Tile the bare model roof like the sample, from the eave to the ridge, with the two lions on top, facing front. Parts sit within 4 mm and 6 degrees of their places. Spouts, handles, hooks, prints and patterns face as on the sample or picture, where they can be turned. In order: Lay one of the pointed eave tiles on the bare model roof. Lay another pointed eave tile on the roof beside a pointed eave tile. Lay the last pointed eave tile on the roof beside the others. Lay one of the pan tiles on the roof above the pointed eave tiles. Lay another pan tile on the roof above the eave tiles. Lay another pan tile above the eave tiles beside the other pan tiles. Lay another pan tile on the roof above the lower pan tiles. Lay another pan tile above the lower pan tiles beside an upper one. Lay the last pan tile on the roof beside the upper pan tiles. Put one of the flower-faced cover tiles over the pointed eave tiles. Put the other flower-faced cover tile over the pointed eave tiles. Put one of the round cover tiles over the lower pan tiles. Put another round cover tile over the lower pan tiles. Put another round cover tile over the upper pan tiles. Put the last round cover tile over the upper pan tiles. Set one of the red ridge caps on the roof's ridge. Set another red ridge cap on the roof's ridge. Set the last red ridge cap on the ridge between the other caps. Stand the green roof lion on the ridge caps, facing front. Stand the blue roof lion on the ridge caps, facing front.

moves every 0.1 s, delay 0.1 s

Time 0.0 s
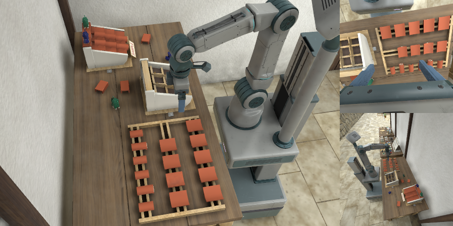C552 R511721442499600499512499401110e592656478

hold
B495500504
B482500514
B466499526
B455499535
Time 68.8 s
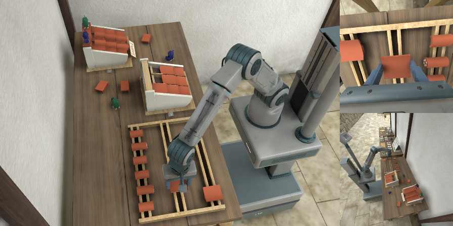C552 R512774385498600499402498482065e563676447

R494481554500501503500
R494483555500501503500e520482532
R493485555500500504500e520484531
R493486556500500504500
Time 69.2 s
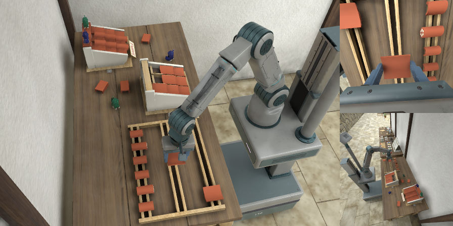C552 R509765408492600497402492483065e572666461

R493487555500500504500
R493488555500500504500
R493489556499500504500
R493490556499500504500
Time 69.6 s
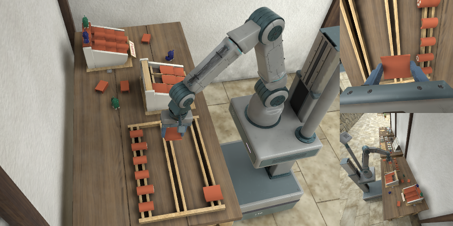C552 R505760432486599497403485483065e581661471

R493491556500500504500
R493492556500500504500
R493492556500500504500
R492493557499500504500
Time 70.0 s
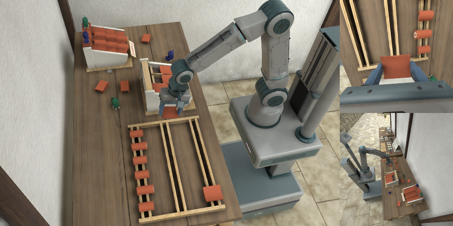C552 R502756455480598496404479483065e589658478

R492495556499500504500
R492496556500500504500
R492497556500500504500
R491500557500500504500
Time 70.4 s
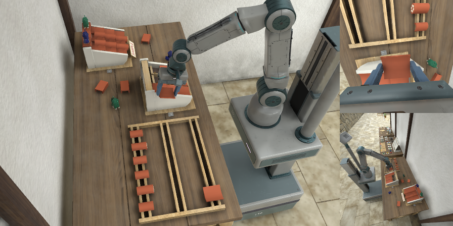C552 R498754480474596495405473483065e592658482

R491503556500501504500
R491508548500500503500
R492512539500500502500
R493514527
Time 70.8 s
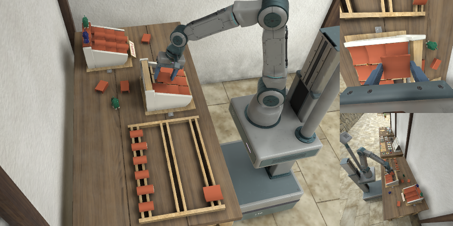C552 R494756504469595494407468483065e586659488

R495514516500500501500
R497511506
R498508502
hold
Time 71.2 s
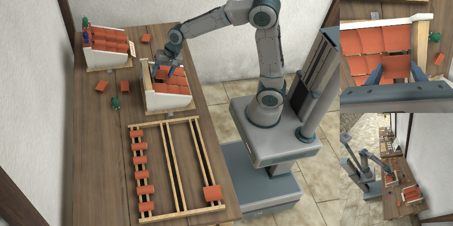C552 R492761511468594494407467483065e582661490

hold
hold
R500503499
R499506499
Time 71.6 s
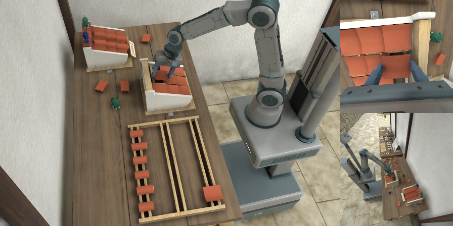C552 R492762511468594494407467483065e581661490

R498508499
R499508500
R499507500499500500500
R499505500
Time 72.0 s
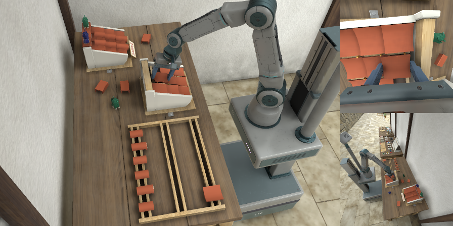C552 R491765510468594494407467483065e580661490

R499503500
hold
hold
R500500500500500500510
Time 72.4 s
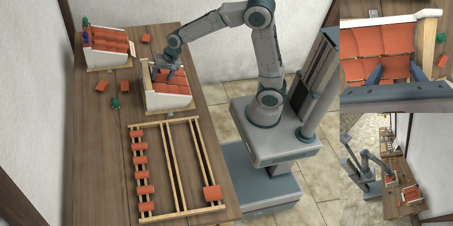C552 R491766510467594493407467484065e579662491

R500500500500500500506
hold
hold
hold
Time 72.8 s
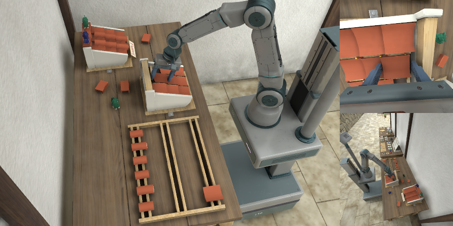C552 R491766510468594493407467484071e579662491

hold
R501498501500500505500
R501496501499501508500
R501496501499501506500
hold
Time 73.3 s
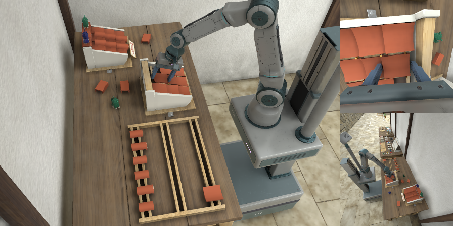C552 R491765511461592493409460485071e581661491

hold
hold
R500500500500500500487
hold
hold
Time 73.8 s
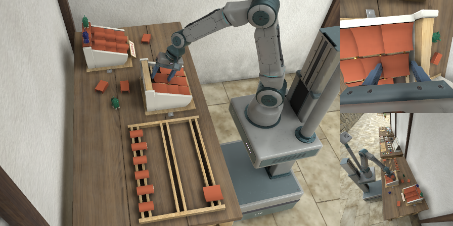C552 R491765511460591493410460485059e582661491

hold
R499500500
R496500499
R495500499
hold
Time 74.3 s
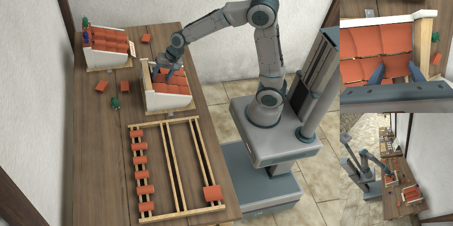C552 R490765510460591493410460485058e582661491

hold
hold
R505492497
R510485492
R516482481
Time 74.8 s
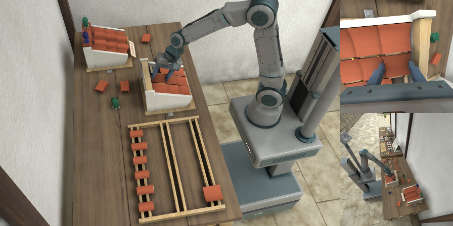C552 R491763510460591493410460485058e585660490

R520485469501499498500
R522488458501499496500
R524492451501500495522
R523497448500500495500
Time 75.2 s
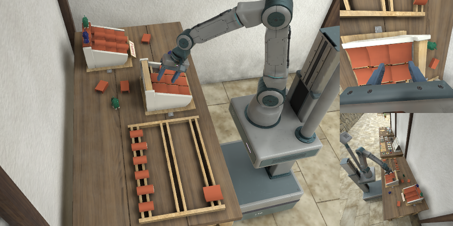C552 R498757498462592493409462484058e593658485

R522499448500500495500
R521501448501500495500
R521502447501500495500
R521503446501500494500
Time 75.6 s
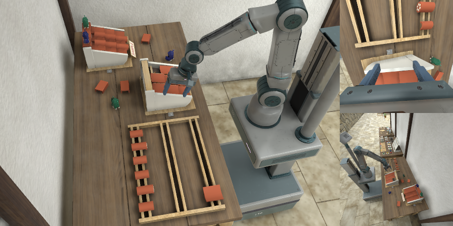C552 R508757476469595494407468484080e602656481

R521504447500500494500
R520505447500500495500
R520506447500500495500
R519506447501500495500
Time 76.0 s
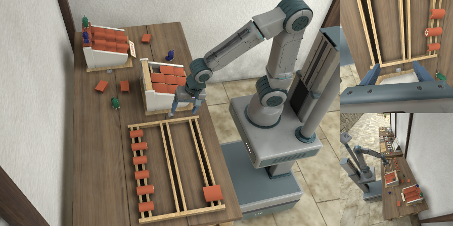C552 R517758453476597496404476483080e603656478

R519507447501500495500
R519508447500500495500
R519508447500500495500
R519509447500500495500
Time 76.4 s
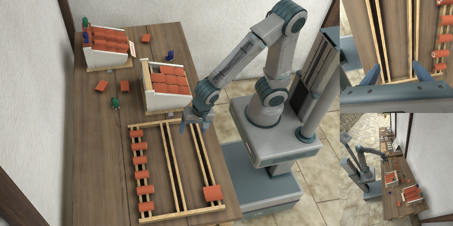C552 R526761431484599497403483483080e597657475

R519510447500499495500e471508485
R519511447500499495500
R518511448501500495500
R519513447501500495500
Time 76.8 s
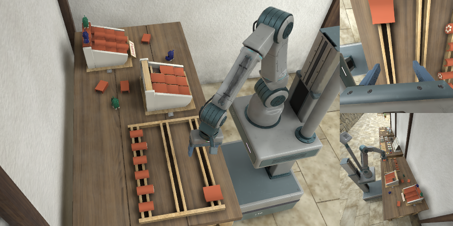C552 R534766408491600498402491482080e586660468

R518515449500500495500
R515516455500500496500
R513516463500500497500
R509516474
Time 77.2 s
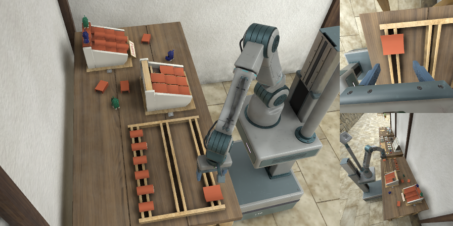C552 R542771387498600499402498482080e574667456

R505514484
R502510491
R501507496
hold
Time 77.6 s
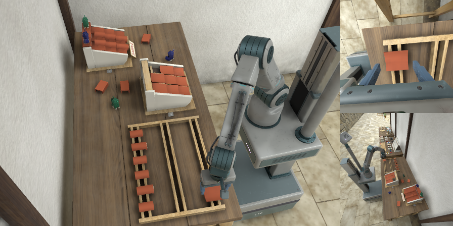C552 R545777379500600499402500482080e571671448

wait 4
R500500501
hold
hold
hold
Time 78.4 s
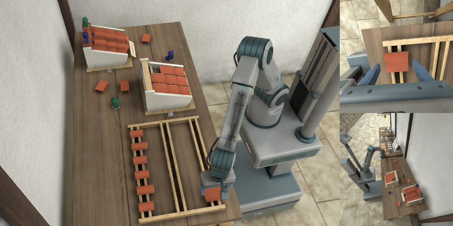C552 R545778379499600499402499482080e570671448

R500507501500500499500
R499514501
R499517501
R500514500
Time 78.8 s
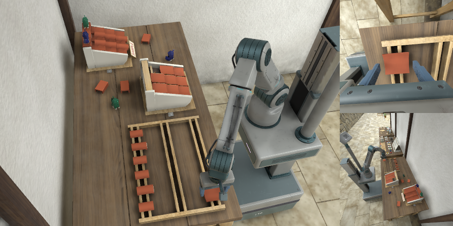C552 R545782379500600499402500482080e569672447

R501509500
R500505500e495502500
hold
hold
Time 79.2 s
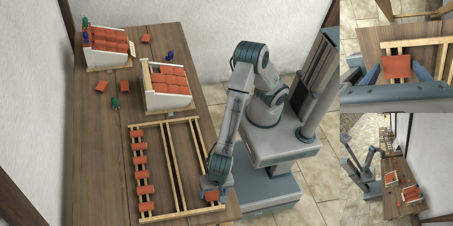C552 R545786379500600499402500482080e567674446

hold
R500500500500500500474
R500500500
hold
hold
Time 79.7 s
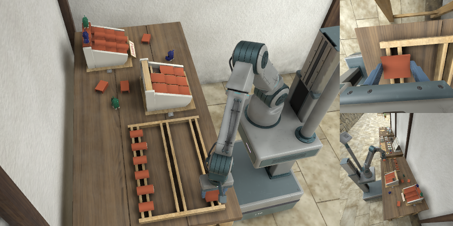C552 R545786379500600499402500482065e567674446

hold
hold
R499491503
R497483508
R494477519
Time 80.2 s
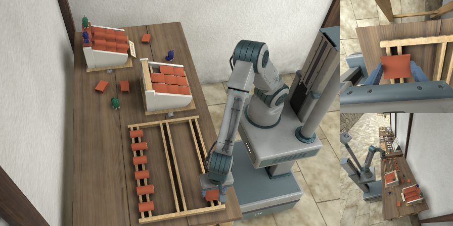C552 R545783380500600499402500482065e567673447

R490476529500500501500
R486477539500500502500
R484480546499500503500
R483483549499500503500
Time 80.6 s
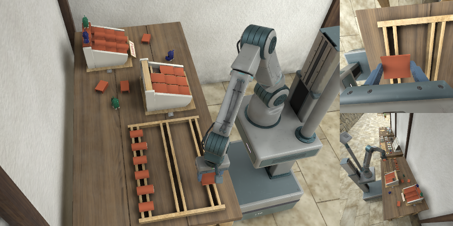C552 R540774393498600498402498482065e573667457

R483484550500500503500
R483486549500500503500
R483488550500500504500
R482489551500500504500
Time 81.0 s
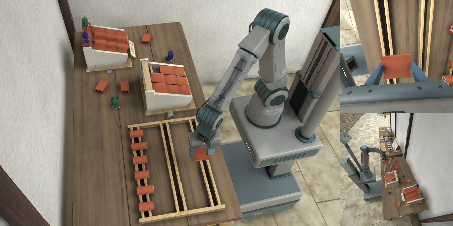C552 R532768414493600497402493482065e584660468

R482490551500500503500
R482491550500501503500
R482491550500501503500
R482491551500500504500
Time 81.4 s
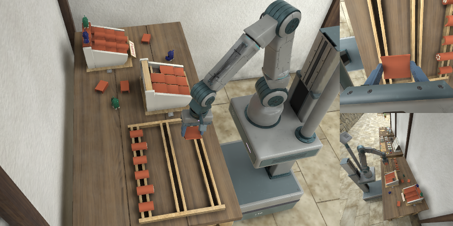C552 R523763438487599497402487483065e595657476

R482492551500500504500
R482493551500500504500
R482494551500500503500
R482494551500500503500
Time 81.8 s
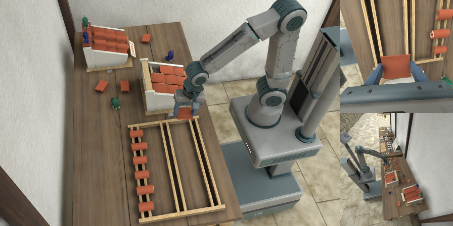C552 R516760457482598496403482483065e599657478

R482494551500500504500
R482495550500500504500
R481495551499500504500
R481496551499500503500
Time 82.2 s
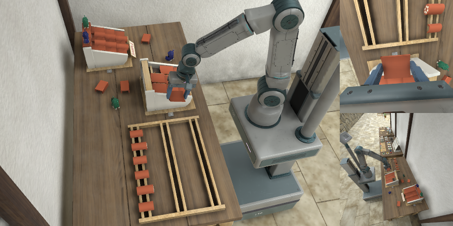C552 R508758478477597495404477483065e598657481

R481497551500501503500
R481498551500500504500
R481498551500500504500
R481499551500500504500
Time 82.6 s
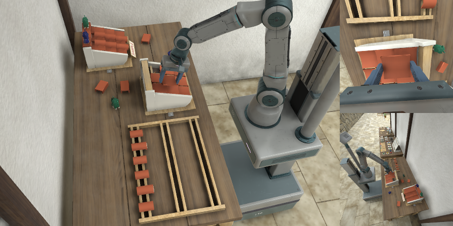C552 R500757500472596494406472483065e592658485

R481501549500500503500e481507521
R483504544500500503500
R485506538
R488508526500500502500
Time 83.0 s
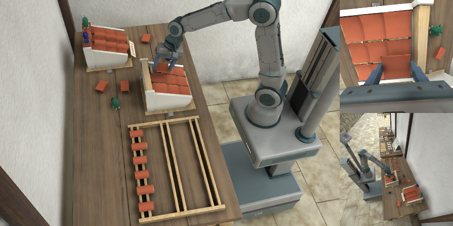C552 R492758520468595494407468483065e584661494

R491509517
R495508509
R498506504
hold
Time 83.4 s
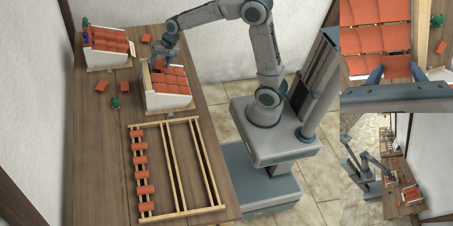C552 R489761527467594494407467483065e578663499

hold
R500500499
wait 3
R499503499
R498507499
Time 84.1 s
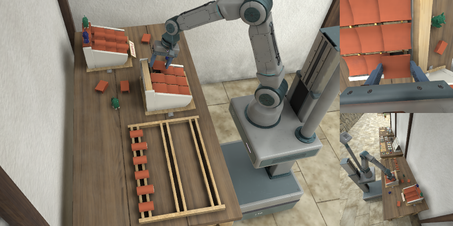C552 R489762527467594494407467483065e578663499

R498509499
R499508499
R499506500
R499505500
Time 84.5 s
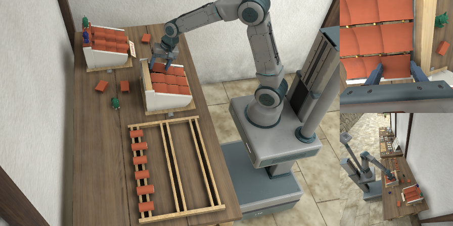C552 R488765526467594494407467483065e576664499

hold
R500501500
hold
hold
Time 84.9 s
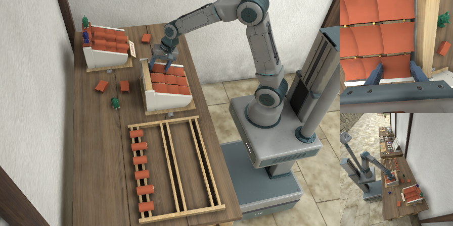C552 R488766526467594494407467483065e575665500

hold
R500500500500500500510
R500500500500500500506
hold
hold
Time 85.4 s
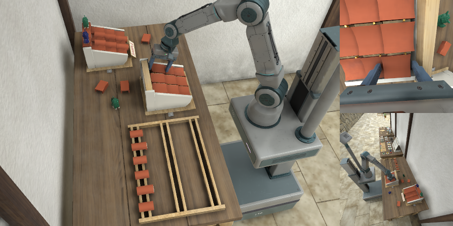C552 R488766526467594494407467483071e575665500

hold
hold
R501498500499501504500
R502496500498501508500
hold
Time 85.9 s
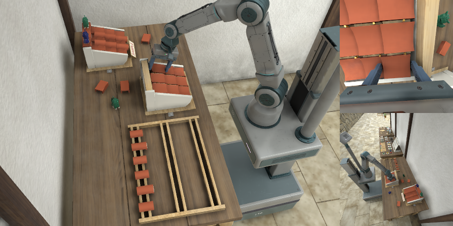C552 R488766526466594494408465484071e576664500

R500498500
R499500499500500501500
R500500500500500501487
hold
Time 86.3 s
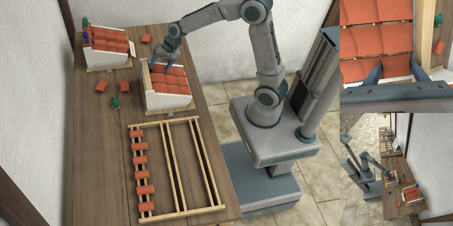C552 R488765526460592493410460485071e578664500

hold
hold
hold
R497499499
R495499499
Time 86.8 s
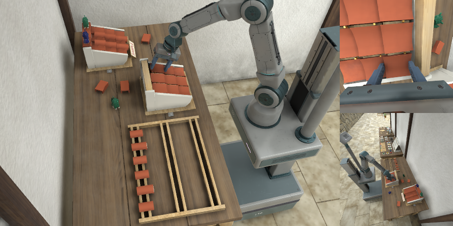C552 R488765526460591493410459485058e579663500

R496500499
hold
hold
R503491498
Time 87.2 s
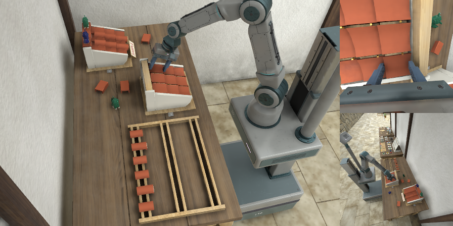C552 R487765526460591493410460485058e578664500

R505483494
R505478481500500498500
R502479468500500497500
R497482456501500495500
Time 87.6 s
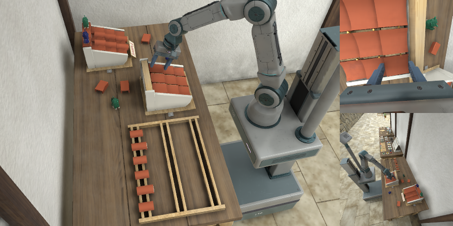C552 R488759523461592493409460485058e581662497

R494488449501499494519
R490493446501499493500
R489496445501500493500
R489499445501500493500
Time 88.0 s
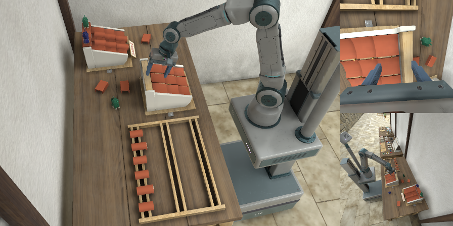C552 R486754502469595494407468484077e582661489

R489501445501500494500
R488504446501500494500
R488505446501500493500
R488507447501500493500
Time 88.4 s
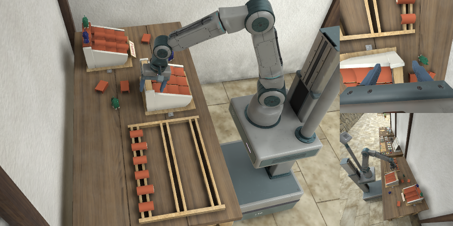C552 R482754478478597495404477483077e576663484

R488509447501500494500
R487512447501500494500e470516485
R487515448501500494500
R488520450501500493500
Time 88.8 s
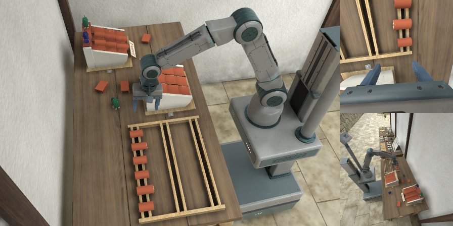C552 R477758456488599497402487483077e564668477

R489524452500499494500
R491528462500499495500
R494529473500500496500
R496526484
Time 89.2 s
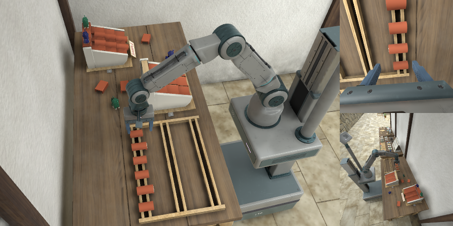C552 R473767436497600498402497482077e551678468

R498521492500500499500
R499513498
R499508499
hold
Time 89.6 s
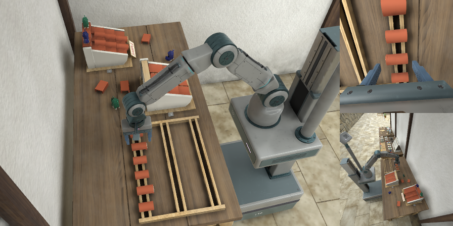C552 R471777431500600499402499483077e545683464

hold
hold
R501505500
R501510500
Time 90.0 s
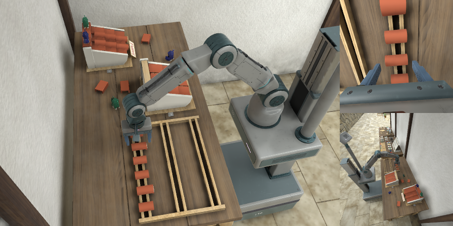C552 R471777431499600499402499483077e545683464

R501511500
R500509500
R500506500
R500504500
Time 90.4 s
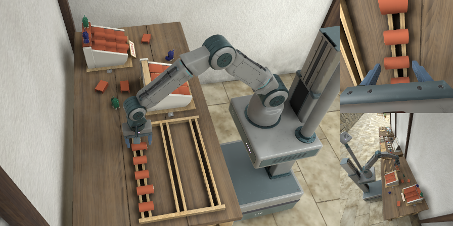C552 R472782431499600499402499483077e544684464

hold
hold
R500500500500500500474
hold
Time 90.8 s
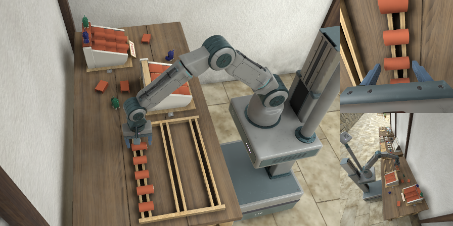C552 R472783431499600499402499483069e544685464

hold
hold
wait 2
R500491501
R502481503
